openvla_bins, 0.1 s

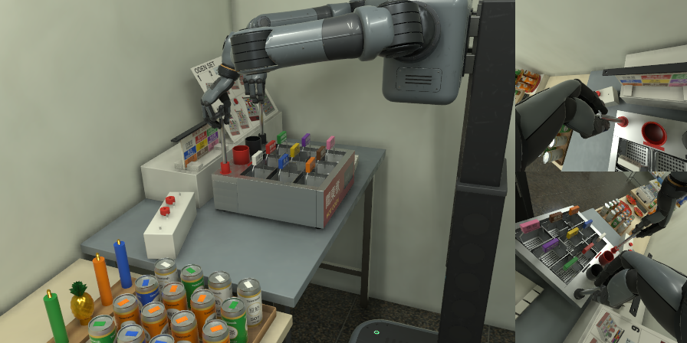R 10 -250 1678, 12 80 58, -27 59 -76, 9, tips 17 34 124, 25 59 125, 6 60 125, -13 40 67. L -105 -147 1458, 26 85 45, 92 -37 15, 10, tips 17 -34 124, 25 -60 125, 6 -60 124, -13 -40 66. Base. Camera 741, -5 -91 -40

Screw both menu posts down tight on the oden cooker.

128 128 128 125 97 116 16 128 125 127 128 128 128 128 127 128 128 128 128 128 128 128 127 95 112 0 128 128 128 128 125 127 128 129 128 128 128 128 128 128 128
